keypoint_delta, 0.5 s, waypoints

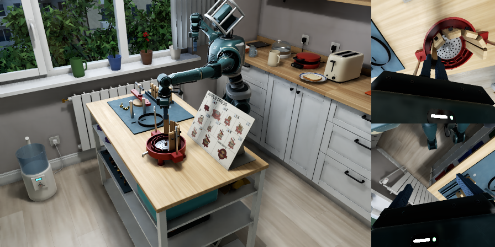R 65 640 2302, 1 100 0, 1 0 -100, 110. L -114 796 1496, 1 100 0, 0 0 -100, 11. Base. Camera 1000, 0 49 87, 100 1 0

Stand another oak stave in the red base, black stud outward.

R500500500 L500509501499501511498500489
